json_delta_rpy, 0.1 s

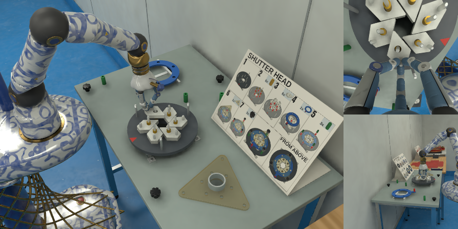R 445 -30 97, 4 -9 -100, -100 0 -4, 4, tips 0 -10 147, 9 5 147, -8 5 146. Base. Camera 278 -1025 994, 18 70 -69, 96 -29 -4

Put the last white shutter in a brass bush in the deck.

{"arm": {"position": {"x": -0.2, "y": 0.7, "z": -4.0}, "grip": 0.00}}
